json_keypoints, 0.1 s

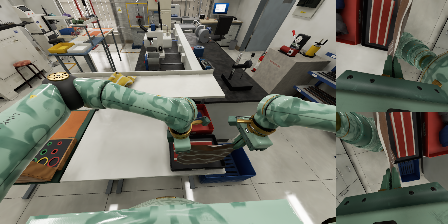R 300 -289 261, -1 11 -99, 100 0 -1, 3. L 303 -68 262, -1 -11 -99, -100 0 1, 3. Base. Head -3 48. Camera 112 -5 687, 67 -3 -74, -5 -100 0
{"right": {"points": [300.2, -302.9, 380.7, 288.1, -289.3, 261.5, 311.0, -289.4, 261.4]}, "left": {"points": [303.9, -54.9, 380.9, 291.7, -67.8, 261.7, 314.8, -67.8, 261.5]}, "base": [0.0, 0.0, 0.000], "head": [-0.051, 0.836]}

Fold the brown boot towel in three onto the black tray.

{"right": {"points": [300.4, -302.9, 365.3, 287.6, -289.5, 246.1, 312.3, -289.6, 246.0]}, "left": {"points": [304.3, -53.9, 365.5, 290.8, -67.0, 246.3, 316.5, -67.0, 246.2]}, "base": [0.0, -0.2, 0.000], "head": [-0.054, 0.838]}
